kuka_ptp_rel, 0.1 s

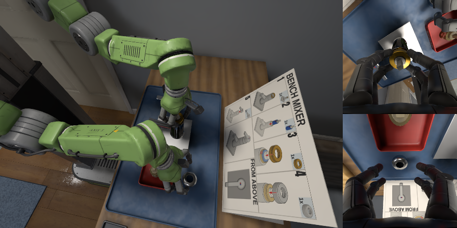R joints -1 9 16 81 147 105 57, 602 -193 909, 34 0 -94, -1 100 0, 69, tips 18 -43 147, 18 42 147, -18 42 146, -18 -42 146. L joints -25 20 36 49 131 133 -146, 555 -22 968, 0 0 -100, -52 -85 0, 27, tips 19 21 146, 18 -21 146, -18 -21 146, -18 21 146. Torso joints 812. Base. Camera 607 -306 1463, -13 51 -85, 98 18 -4

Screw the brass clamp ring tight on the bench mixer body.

R: GRIP(69.6)
L: GRIP(13.5)
L: SET_thumb({thumb_x 1.1, thumb_y 14.1, thumb_z 5.4})
L: SET_index({index_x -1.0, index_y -19.7, index_z 8.5})
L: SET_middle({middle_x -1.0, middle_y -20.6, middle_z 8.6})
L: SET_ring({ring_x -1.0, ring_y 19.4, ring_z 8.5})
